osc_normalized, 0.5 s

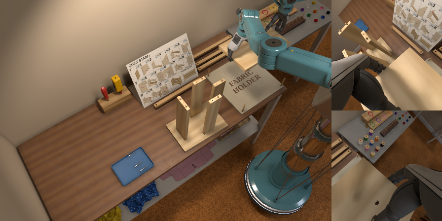R 513 -108 1265, 7 53 -85, -12 -84 -53, 96, tips 16 -12 123, 21 106 124, 4 107 125. L 542 107 1268, -6 -52 -85, -11 -84 53, 96, tips 15 12 123, 21 -108 123, 4 -108 125. Base. Camera 19 1039 2397, 39 -33 -86, -67 -74 -2

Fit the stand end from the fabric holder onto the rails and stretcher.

[0.000, 0.000, 0.000, 0.000, 0.000, 0.000, -0.85, 0.000, 0.000, 0.000, 0.000, 0.000, 0.000, 0.000, 0.000, 0.000, 0.000, 0.000, 0.000, 0.000, 0.000, 0.000, -0.87, 0.000, 0.000, 0.000, 0.000, 0.000, 0.000, 0.000, 0.000, 0.000, 0.000, 0.133, -0.003]
